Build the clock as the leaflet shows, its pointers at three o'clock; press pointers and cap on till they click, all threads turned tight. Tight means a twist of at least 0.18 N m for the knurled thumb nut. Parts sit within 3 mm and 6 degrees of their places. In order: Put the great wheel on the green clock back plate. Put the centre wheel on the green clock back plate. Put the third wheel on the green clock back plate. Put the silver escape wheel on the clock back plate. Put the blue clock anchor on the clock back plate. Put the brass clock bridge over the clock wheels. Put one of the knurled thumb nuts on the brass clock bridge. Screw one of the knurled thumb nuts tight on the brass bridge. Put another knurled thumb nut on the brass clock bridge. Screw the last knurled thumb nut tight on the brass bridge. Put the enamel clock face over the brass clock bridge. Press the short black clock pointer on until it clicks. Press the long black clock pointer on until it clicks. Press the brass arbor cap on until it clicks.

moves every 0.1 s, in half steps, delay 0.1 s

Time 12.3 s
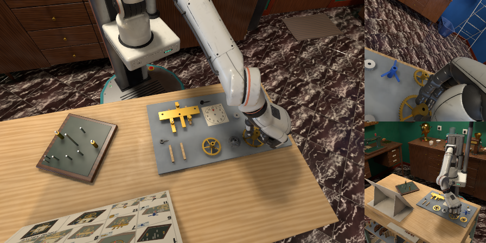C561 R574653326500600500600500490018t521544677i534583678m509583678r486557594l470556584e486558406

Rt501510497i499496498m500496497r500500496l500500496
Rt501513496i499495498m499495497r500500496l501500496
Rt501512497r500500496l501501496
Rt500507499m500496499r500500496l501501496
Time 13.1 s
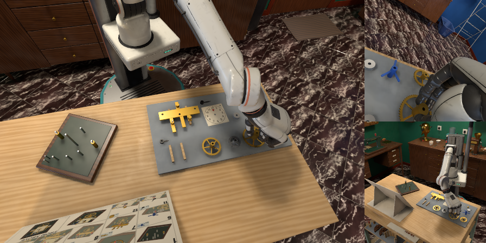C561 R574653326500600500600500490015t521546677i534583678m509582678r486558583l470558575e486558406

R499492501r500501497l500501497
R499482501
R499464501r499502498l500501498
R496442501
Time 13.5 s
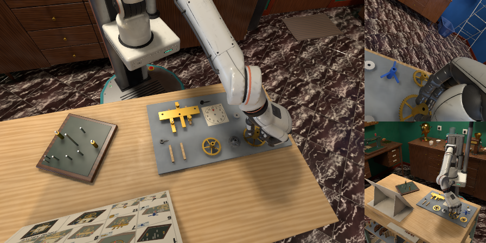C561 R574648326500600500600500490015t521547677i534583678m509582678r486559581l469559573e485557407

R479430502
R446434503t501510497r500502499
R417450505500498500500t501511497i499494499m500495498
R398466504t501511497
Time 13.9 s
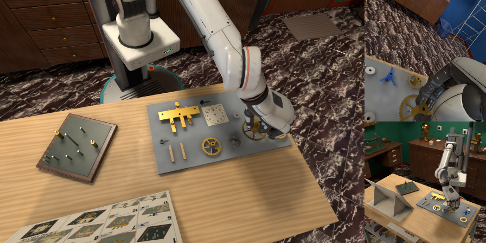C561 R564637326500600499600500491014t522547676i534583678m509582678r486561580l469559572e479550412

R394480506501498501500i499493498
R391486506501498501500
R391488506
R388490506503496503500
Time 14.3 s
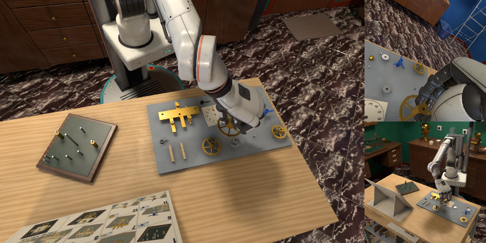C561 R538633327501600499600499492014t521547676i534582678m509582678r486561580l469559572e469544417

R388492506
R391494506
R388494506503498503500
R388494506
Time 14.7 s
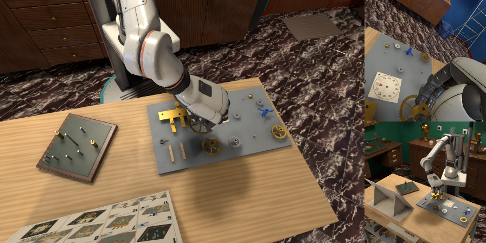C561 R514632328501600499600499494014t521547676i534582678m509582678r486561580l469559572e460540422

R391496506501498501500
R390498507500496503500
R390500507
R388500506503498503500
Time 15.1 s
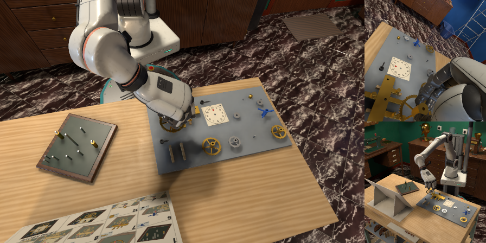C561 R494631328501600498600499496014t521547676i534582678m509582678r486561580l469559572e454538424

R388500506
R390502507503498503500
R390502507
R391504506503498503500
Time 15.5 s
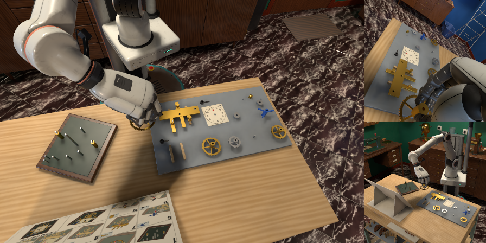C561 R468632329501600499600499497014t521547676i534582678m509582678r486561580l469559572e447539424

R388506506503496503500
R391506506
R391508506
R393510507
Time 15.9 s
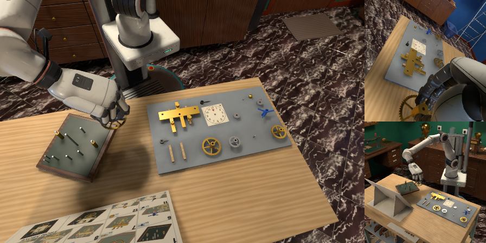C561 R444633330501600499600499498014t521547676i534582678m509582678r486561580l469559572e440541421

R400514505503498503500
R410516504
R432520504500498503500
R456524505500498503500
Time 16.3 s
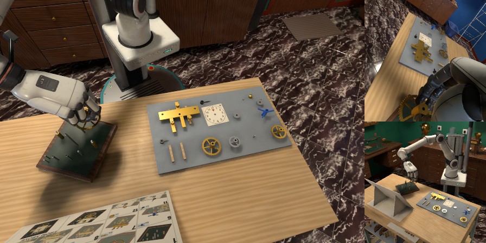C561 R427637331501600500600499500014t521547676i534582678m509582678r486561580l469559572e433544417

R477522503
hold
hold
hold
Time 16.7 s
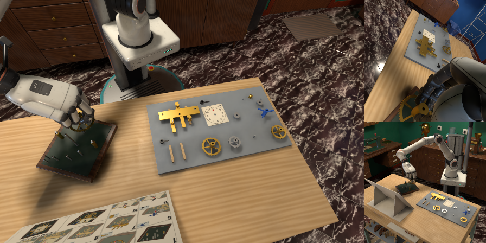C561 R425640331500600500600500500014t521547676i534582678m509582678r486561580l469559572e432545416

hold
hold
R504498504
hold
hold
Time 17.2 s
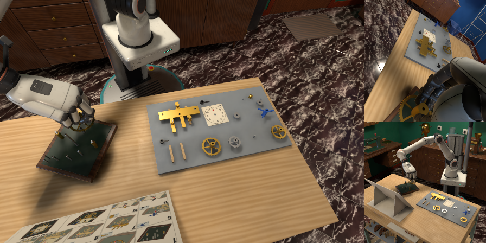C561 R425640331500600500600500500014t521547676i534582678m509582678r486561580l469559572e432545416

hold
R497498492
R496498482500500497500
R494498477
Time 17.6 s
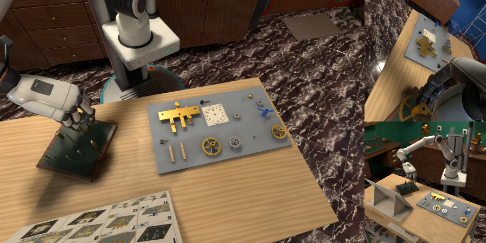C561 R425640330500600500600500500014t521547676i534582678m509582678r486561580l469559572e431546414

R493498479500500497500t502511497
hold
R500498497
R501496501
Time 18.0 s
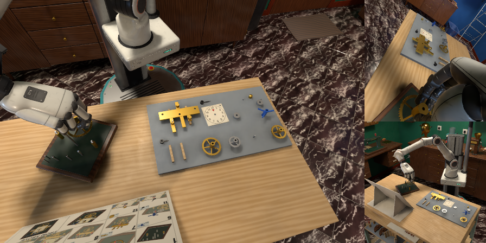C561 R424640326502600501600498500014t522547676i534583678m509582678r486561580l469559572e430549411

hold
hold
R501498501
R501502501
R501504501
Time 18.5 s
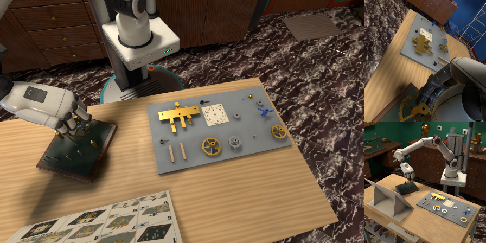C561 R424640326502600500600498500014t522547676i534583678m509582678r486561580l469559572e430549411

R500504503
R500502503
R501502501
R501504501
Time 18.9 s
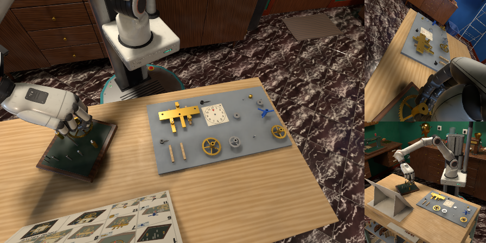C561 R424641326502600500600498500014t522547676i534583678m509582678r486561580l469559572e429549411

R501508501
R500510503
R500508503
R500508503
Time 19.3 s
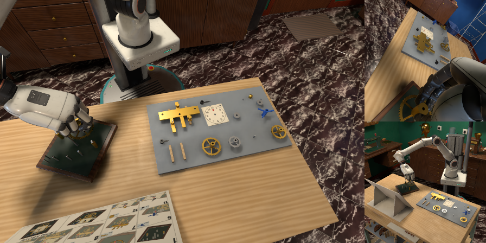C561 R424644326502600500600498500014t522547676i534583678m509582678r486561580l469559572e429550410

R501508501
R501508501
R501508501
R500510503
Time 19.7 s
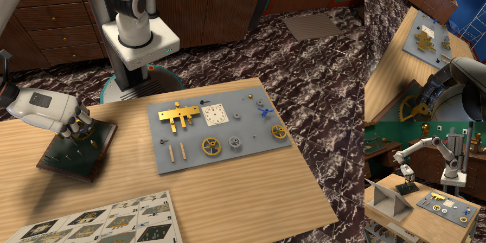C561 R424646326502600501600498500014t522547676i534583678m509582678r486561580l469559572e429550410

R500510503
R501508501
R501506501
R501506504
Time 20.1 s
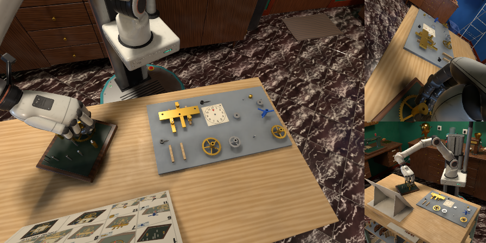C561 R424649326502600501600498500014t522547676i534583678m509582678r486561580l469559572e429551409

R500506503
R501502501
R501502501
R501502501
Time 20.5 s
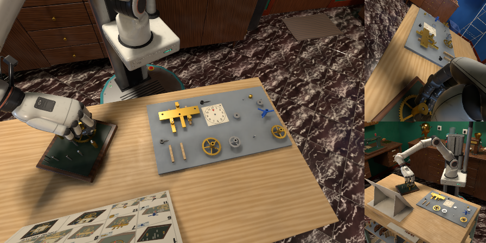C561 R424650326502600500600498500014t522547676i534583678m509582678r486561580l469559572e429551409

hold
hold
hold
R500500503t501506499i499496499m500498499
Rt500499500i500499500m500499500
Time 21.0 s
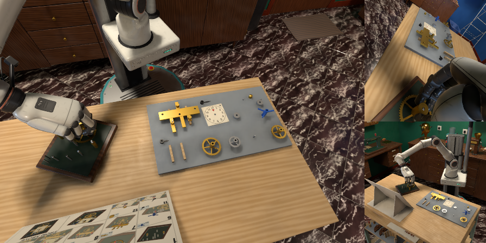C561 R424650326502600500600498500014t522547676i534583678m509582678r486561580l469559572e428551409

Ri500501500m500501500
Rt500499500i500502500m500502500
Rt500498500i500503500m500503500
Rt500497500i500503500m500503500
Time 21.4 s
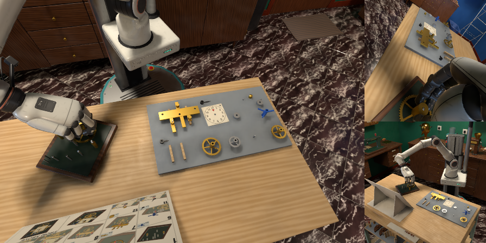C561 R424651326502600500600498500019t522545677i535585679m509585678r486561580l469559572e428551409

Rt500493500i499509500m500510500r500497504l501498504
Rt500496500i499507500m500508500r500496505l500498505
Rr500496506l501497505
Rr500499508l501499506
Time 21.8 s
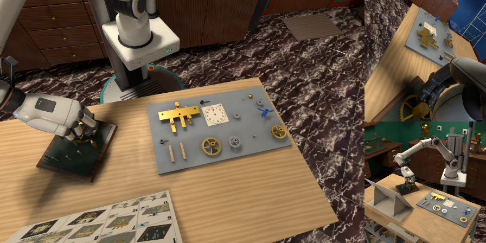C561 R424651326502600500600498500032t521540677i534593679m509593678r486558584l469557576e428551409

Rl501499505
Rr500501506l501500505
R501500501r500500505
R501500501503500500500r499500505l500500502
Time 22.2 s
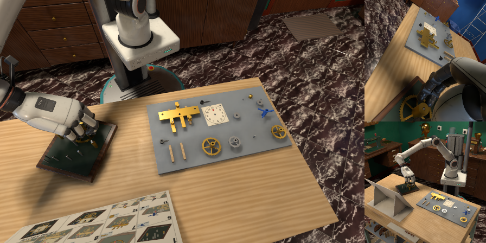C561 R424651326502600500600498500033t521540677i534593679m509594678r486557592l470555583e429551409

hold
hold
R501474501
R507452501500502500500t500502500i500498500m500497500r500500499
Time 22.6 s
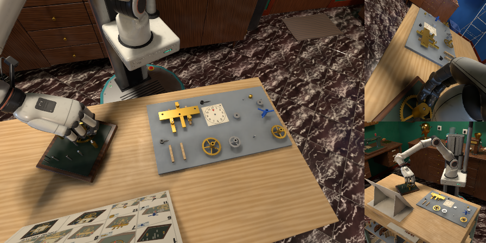C561 R424649326502600501600498500033t521540677i534593679m509594678r485557596l469555585e429551409

R541448498499514501500t500504499i500496499m500498499r500500497
R579462493500526500500t500508498i499495498m499496498r501500496l501501497
R605474490500534500500t500501500i500500499m499500500r500500499l501500500
R610484490499538501500t500498501i500502501
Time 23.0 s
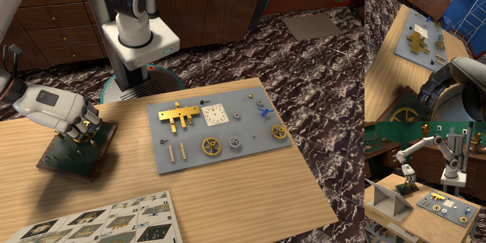C561 R438641324501600501599499483023t522545675i533589677m509590677r486557593l470556583e436544416

R612488492497538500500m500501501r500500501
R614488492497538500500l500500501
R616492490497538500500
R614494489496538499500
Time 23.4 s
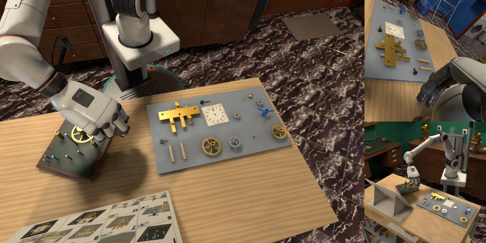C561 R459639322500600502591501459028t521542677i533591678m508591678r486557594l470555584e446538426

R613496490496538499500
R612496492496538499500
R614498492496538499500
R610498490496538499500
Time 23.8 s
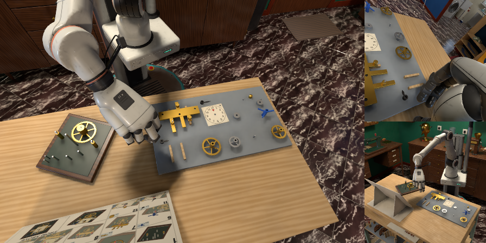C561 R483639320500600501576501435028t521542677i533591678m509591678r486557594l470555585e453535433

R603500492496536499500
R592500492497532500500
R583500492497528500500
R582502493497526500500
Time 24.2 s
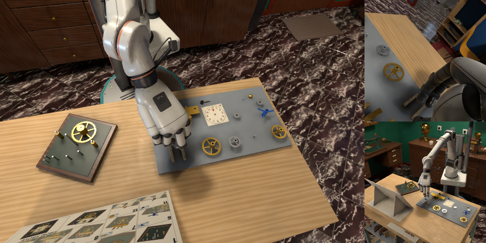C561 R507639318499600501555502416028t521542677i533591678m509591678r486557594l470555585e459535434

R576504493497526500500
R576504493499526499500
R576504493497526497500
R572508492496524499500
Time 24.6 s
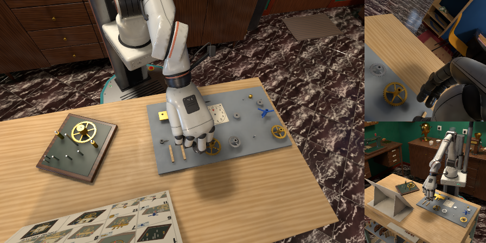C561 R521640316500600502540501408028t521542677i533591678m509591678r486557594l470555585e465537431

R556512494497518500500
R537512497499512501500
R516506501
R503500503499502499500
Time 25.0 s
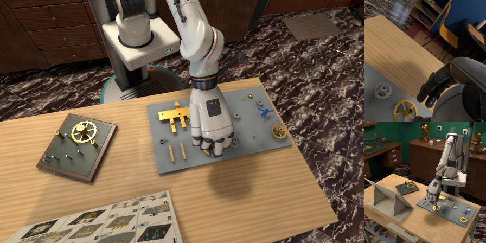C561 R532643315499600501528501404028t521542677i533591678m509591678r486557594l470555585e470539428

hold
hold
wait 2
R497498500
hold
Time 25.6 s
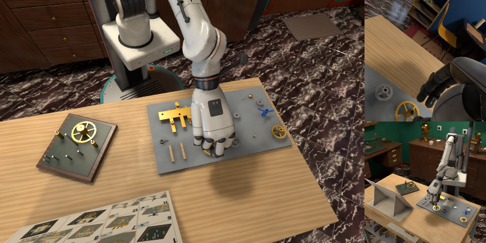C561 R532643315500600500528500404028t521542677i533591678m509591678r486557594l470555585e470539428

R497498500
hold
hold
R504506504
R509512506
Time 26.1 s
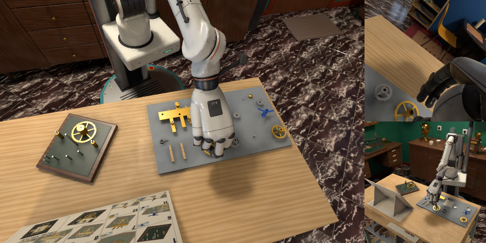C561 R532643315500600500528500404028t521542677i533591678m509591678r486557594l470555585e470539428

R510516504
R506516503
R501522501
R499526501
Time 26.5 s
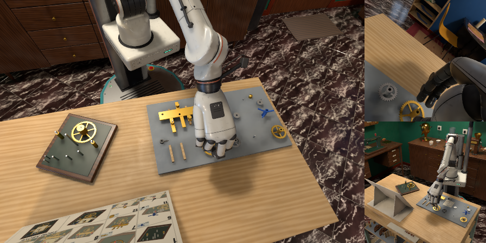C561 R534648316500600500528500404028t521542677i533591678m509591678r486557594l470555585e471540426

R499524501
R499518501t500503500i500496500m500497500
R499512501t500505500i500494500m500495500
R499506501t500505500i500494500m500495500
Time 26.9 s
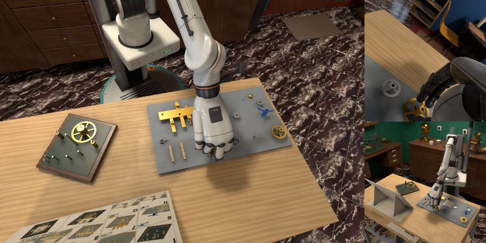C561 R534652316500600500528500404020t522546677i533586678m508587678r486557594l470555585e472541425

Rt500504500i500494500m500495500
Rt500504500i500494500m500495500
Rt500504500i500493500m500495500
Rt500504500i500493499m500495500
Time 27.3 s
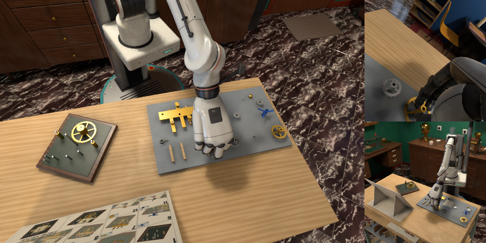C561 R534652316500600500528500404010t522550677i534580679m508582678r486557594l470555585e472541425

Rt500505500i500493499m500495500
Rt499500500i500499500m500495500
Rt500503499i499499499m500499499
Rt500507497i499497498m500499498r500501497l501500498
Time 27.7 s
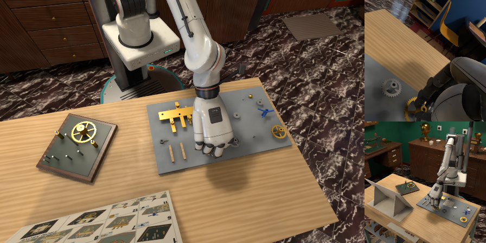C561 R534652316500600500528500404005t521551677i534576678m509578678r486557594l470555585e472541425

Rt500507498i499497499r500500496l501500496
Rt500505499r500500496
Rr500500496l501501496
Rr500500496l500501497
